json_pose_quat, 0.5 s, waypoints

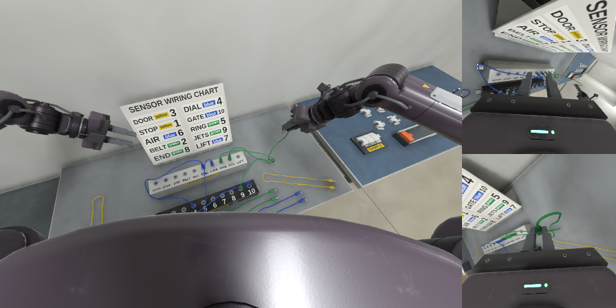R 502 -215 243, 31 38 -87, 1 -92 -40, 12. L 446 365 248, 22 -66 -72, 54 -53 65, 28. Base. Head 0 60. Camera 122 1 706, 49 0 -87, 0 -100 0
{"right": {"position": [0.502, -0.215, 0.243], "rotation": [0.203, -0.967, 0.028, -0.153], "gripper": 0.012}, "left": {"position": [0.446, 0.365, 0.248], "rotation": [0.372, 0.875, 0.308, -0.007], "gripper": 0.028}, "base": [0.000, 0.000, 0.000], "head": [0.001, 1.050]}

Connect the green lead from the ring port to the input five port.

{"right": {"position": [0.467, -0.175, 0.244], "rotation": [0.224, -0.923, -0.232, -0.210], "gripper": 0.000}, "head": [-0.001, 1.050]}
